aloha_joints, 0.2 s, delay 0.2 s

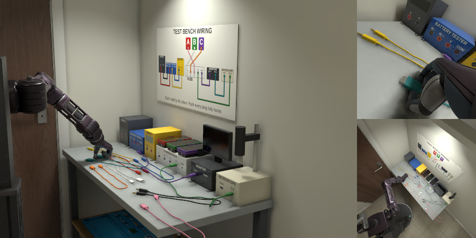R joints 94 -1 136 89 -32 -30 -75, 531 -403 -3, 22 15 -96, 54 -84 0, 9, tips 15 23 90, 15 53 91, 5 36 62, -8 34 56, -18 33 50. Torso joints 640. Base. Camera -1281 -290 523, 95 -25 -19, -25 -97 0
[1.639, -0.025, 2.379, 1.558, -0.555, -0.530, -1.308, 0.12, 0.015, 0.023, 0.090, 0.015, 0.053, 0.091, 0.005, 0.036, 0.062, -0.008, 0.034, 0.056, -0.018, 0.033, 0.050, 0.640, 0.000, 0.000, 0.000]

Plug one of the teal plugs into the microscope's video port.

[1.632, -0.025, 2.380, 1.554, -0.553, -0.529, -1.308, 0.00, 0.017, 0.044, 0.080, 0.019, 0.034, 0.080, 0.005, 0.036, 0.057, -0.008, 0.034, 0.053, -0.017, 0.034, 0.047, 0.640, 0.000, 0.000, 0.000]
